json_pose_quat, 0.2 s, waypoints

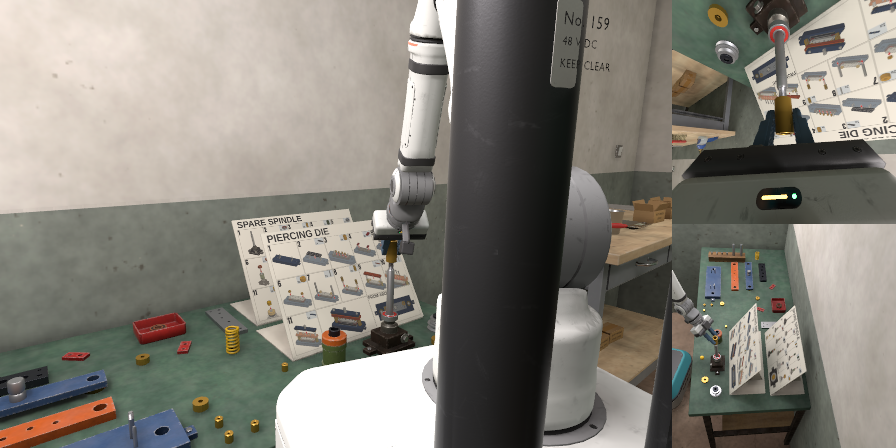R 582 -152 240, 68 -20 -71, 28 96 0, 24. Base. Camera -225 290 462, 92 -35 -18, -35 -94 0
{"arm": {"position": [0.582, -0.152, 0.240], "rotation": [0.377, 0.130, 0.915, -0.054], "gripper": 0.024}, "base": [0.000, 0.000, 0.000]}

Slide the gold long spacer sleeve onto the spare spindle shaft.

{"arm": {"position": [0.582, -0.152, 0.180], "rotation": [0.376, 0.126, 0.917, -0.050], "gripper": 0.000}}
